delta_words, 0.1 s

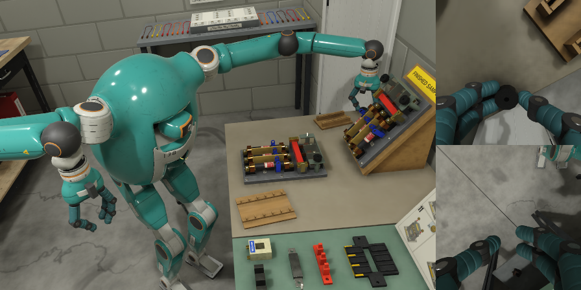R -345 600 565, 0 100 0, 63 0 78, 17, tips 0 -17 145, 12 16 146, -12 16 147. L 482 756 1193, 0 100 1, -84 -1 55, 19, tips 0 19 145, 12 -18 146, -12 -17 146. Base. Camera 772, -6 59 81, 99 11 0

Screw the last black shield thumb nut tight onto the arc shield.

R right 0 close 1t500501500i500499500m500499500 L right 0 close 15t500494498i500504499m500504499
